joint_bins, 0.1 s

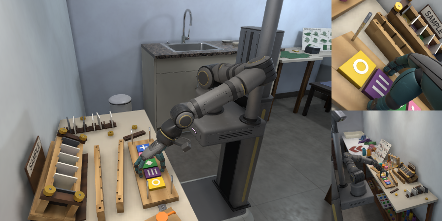R joints -108 68 -73 115 76 30 0, 408 285 32, -1 0 -100, 100 -2 -1, 62, tips 13 2 105, 20 76 105, 5 78 105. Torso joints 507. Base. Camera 532 837 540, -27 -86 -44, -96 29 1

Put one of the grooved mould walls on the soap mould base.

127 127 125 129 126 130 129 191 128 129 128 128 127 128 128 126 128 128 128 128 128
